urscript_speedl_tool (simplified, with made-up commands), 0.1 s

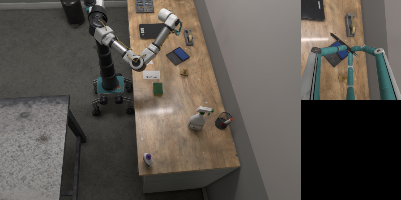R 276 1228 1304, 46 80 39, 84 -25 -48, 13, tips 0 -20 199, 9 2 197, -8 3 197. Base. Camera 2523, 4 87 49, 100 -5 0

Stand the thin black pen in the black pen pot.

speedl(in_tool([0.047, 0.274, 0.064, -0.37, -0.44, -0.58]), a=5)
rq_move(255)
set_thumb([0.000, 0.000, 0.000])
set_index([0.000, 0.000, 0.000])
set_middle([0.000, 0.000, 0.000])
set_base([0.000, 0.000, 0.00])
